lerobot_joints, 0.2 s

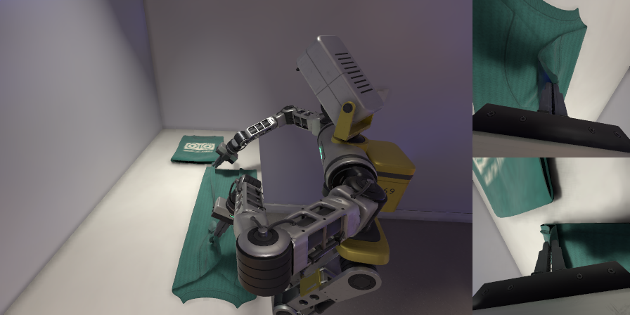R joints 76 60 -96 98 -130 41 -42, 566 -286 50, 63 11 -77, -76 -13 -64, 4. L joints 99 52 -111 132 59 -77 5, 406 190 104, 42 8 -90, 89 15 43, 2. Torso joints 386. Base. Camera 245 683 685, 18 -85 -50, -97 -22 2
{"right_j1.pos": 76.1, "right_j2.pos": 59.8, "right_j3.pos": -96.2, "right_j4.pos": 98.0, "right_j5.pos": -129.6, "right_j6.pos": 41.2, "right_j7.pos": -42.3, "right_grip.pos": 4, "left_j1.pos": 99.1, "left_j2.pos": 51.7, "left_j3.pos": -111.1, "left_j4.pos": 131.8, "left_j5.pos": 58.7, "left_j6.pos": -77.5, "left_j7.pos": 5.4, "left_grip.pos": 2, "t1.pos": 386.2, "forward.pos": 0.0, "left.pos": 0.0, "turn_left.pos": 0.0}

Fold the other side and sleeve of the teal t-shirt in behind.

{"right_j1.pos": 73.5, "right_j2.pos": 61.1, "right_j3.pos": -95.8, "right_j4.pos": 99.7, "right_j5.pos": -135.3, "right_j6.pos": 38.9, "right_j7.pos": -38.2, "right_grip.pos": 3, "left_j1.pos": 95.1, "left_j2.pos": 50.3, "left_j3.pos": -116.1, "left_j4.pos": 135.8, "left_j5.pos": 45.5, "left_j6.pos": -78.5, "left_j7.pos": 14.3, "left_grip.pos": 1, "t1.pos": 386.9, "forward.pos": -0.2, "left.pos": 0.0, "turn_left.pos": 0.0}
